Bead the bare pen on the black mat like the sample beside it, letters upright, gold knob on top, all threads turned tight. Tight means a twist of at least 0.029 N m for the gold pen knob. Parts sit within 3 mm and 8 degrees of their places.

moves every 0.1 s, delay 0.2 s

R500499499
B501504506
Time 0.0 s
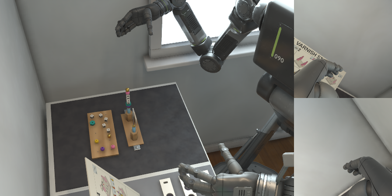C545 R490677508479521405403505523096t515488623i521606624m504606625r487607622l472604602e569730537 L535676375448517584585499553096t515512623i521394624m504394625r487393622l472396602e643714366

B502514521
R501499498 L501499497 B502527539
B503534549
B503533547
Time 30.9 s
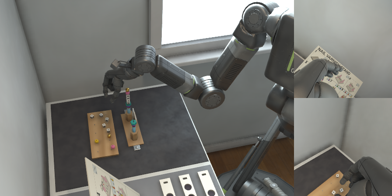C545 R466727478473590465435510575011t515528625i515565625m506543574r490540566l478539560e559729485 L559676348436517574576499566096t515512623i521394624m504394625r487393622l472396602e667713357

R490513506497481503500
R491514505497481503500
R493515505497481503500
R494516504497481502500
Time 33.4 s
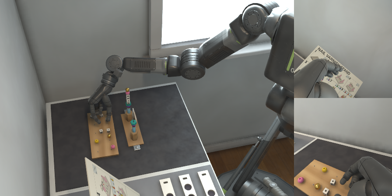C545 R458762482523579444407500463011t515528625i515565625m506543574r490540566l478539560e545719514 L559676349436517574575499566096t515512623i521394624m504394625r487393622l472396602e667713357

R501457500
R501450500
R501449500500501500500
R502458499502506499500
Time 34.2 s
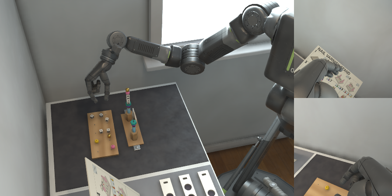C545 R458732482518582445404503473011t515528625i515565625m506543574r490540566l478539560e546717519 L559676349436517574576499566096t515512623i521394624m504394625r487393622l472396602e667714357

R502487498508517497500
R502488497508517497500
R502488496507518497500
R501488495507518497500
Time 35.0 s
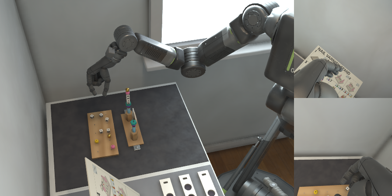C545 R458723480502591459404513525011t515528625i515565625m506543574r490540566l478539560e545718515 L559676349436517574575499566096t515512623i521394624m504394625r487393622l472396602e667714357

R500500489508517496500
R500503490507517496500
R500505491508518497500
R500506493508517497500
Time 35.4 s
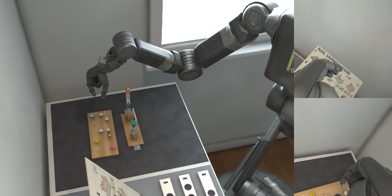C545 R457723476498595470414514549011t515528625i515565625m506543574r490540566l478539560e540716509 L559676349436517574575499566096t515512623i521394624m504394625r487393622l472396602e667714357

R501508494508517497500
R501508495508517497500
R501508495508518497500
R500509496507518496500
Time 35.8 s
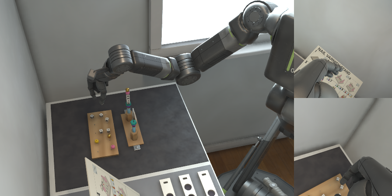C545 R457726474496598482430510571011t515528625i515565625m506543574r490540566l478539560e537715501 L559676348436517574575499566096t515512623i521394624m504394625r487393622l472396602e667713357

R500510497507517496500
R500511498507517497500
R501514498507516497500
R501525499506512498500
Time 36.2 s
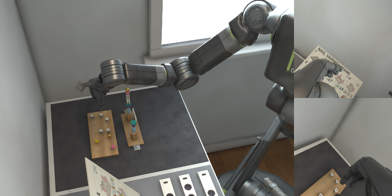C545 R457731472498600493450505587011t515528625i515565625m506543574r490540566l478539560e534712492 L559676348436517574575499566096t515512623i521394624m504394625r487393622l472396602e667713357

R502536499504507499500
R502544500
R501545501
R501539501
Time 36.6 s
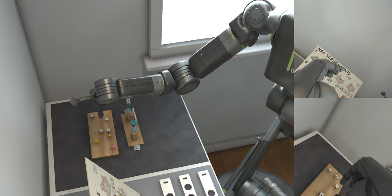C545 R457743472500600501464499593011t515528625i515565625m506543574r490540566l478539560e534711486 L559676348436517574575499566096t515512623i521394624m504394625r487393622l472396602e667714357

R501532500
R501523500
R501516501
R501507501
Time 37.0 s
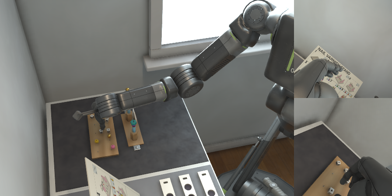C545 R457759472500600501464499593011t515528625i515565625m506543574r490540566l478539560e537714485 L559676348436517574575499566096t515512623i521394624m504394625r487393622l472396602e667714357

hold
hold
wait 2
R498500500
R497501501499500500500
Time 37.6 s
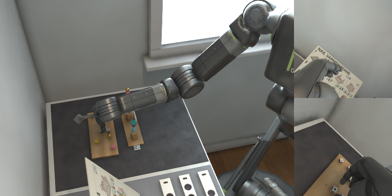C545 R457762472500600500464500593011t515528625i515565625m506543574r490540566l478539560e537715485 L559676348436517574575499566096t515512623i521394624m504394625r487393622l472396602e667714357

R498505501
R500509501
R501510500
R501507500
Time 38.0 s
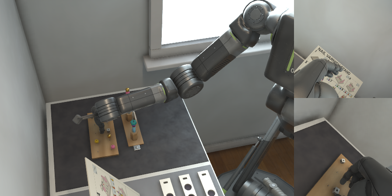C545 R456764473500600500464500593011t515528625i515565625m506543574r490540566l478539560e537714484 L559676348436517574576499566096t515512623i521394624m504394625r487393622l472396602e667714357

R500503500500500500500
hold
R501499500
hold
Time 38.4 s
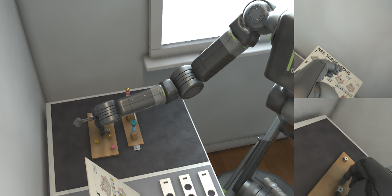C545 R456767472500600500464500593011t515528625i515565625m506543574r490540566l478539560e537714484 L559676348436517574576499566096t515512623i521394624m504394625r487393622l472396602e667714357

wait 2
Rt500506500i501496500
hold
Rt500506500i500495500
Rt500505500i500496500
Rt500505500i500495500
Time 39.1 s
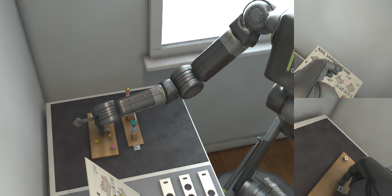C545 R456767472500600500464500593005t515533625i516562625m506543574r490540566l478539560e537714483 L559676348436517574575499566096t515512623i521394624m504394625r487393622l472396602e667714357

Rt500501500i500499500
Rt501505498i501495498m500500499r500500499l501500499
Rt501506498i501494498m500500497r500500497l501500497
R501495500t500508498i501493498
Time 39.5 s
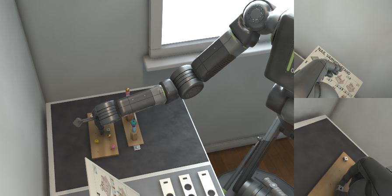C545 R456767472500600500464500593002t515535625i516560626m506543574r490540566l478539560e537714483 L559676348436517574575499566096t515512623i521394624m504394625r487393622l472396602e667714357

R501489500m500500497r500500497l500500497
R501481501m500500497r500500497
R500473501t501507498m500500497r500500497l500500498
R500465501e494495506
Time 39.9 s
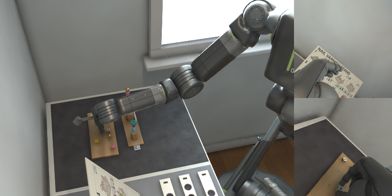C545 R456764472500600500464500593000t515536625i516559625m507544571r490540563l479539556e537714484 L559676348436517574575499566096t515512623i521394624m504394625r487393622l472396602e667714357

R501457500m500500497r500501498l500501498
R501451500
R501449500
R501446500
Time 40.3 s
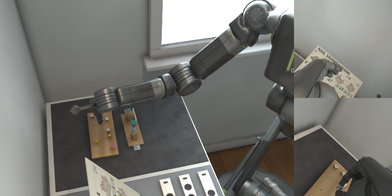C545 R456749472500600500464500593000t515536625i516559626m507544567r490541560l479540554e535713486 L559676348436517574576499566096t515512623i521394624m504394625r487393622l472396602e667713357

R503445499e495491478
R512450497500501500500e510499452
R528461494500502500500e525505438
R542475493501503500500e535509442
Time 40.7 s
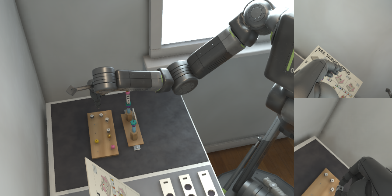C545 R456727472500600499464501593000t515536625i516559626m507544566r490541559l479540553e532709483 L559676349436517574575499566096t515512623i521394624m504394625r487393622l472396602e667714357

R549488493501503499500e540512454
R549497493501502499500e540513465
R545500494501502499500e538512473
R537504495e532510481
